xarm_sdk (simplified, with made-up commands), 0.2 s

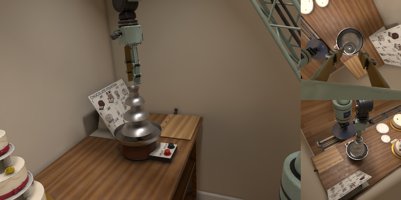R 769 -256 407, 0 -1 -100, 72 -69 0, 69. Camera 286 708 665, 37 -87 -33, -93 -36 -7
arm.set_servo_cartesian([769.1, -255.7, 406.6, 179.8, 0.5, 46.0])
arm.set_gripper_position(333)

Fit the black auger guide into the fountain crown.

arm.set_servo_cartesian([763.0, -296.3, 407.6, 179.9, 2.3, 49.0])
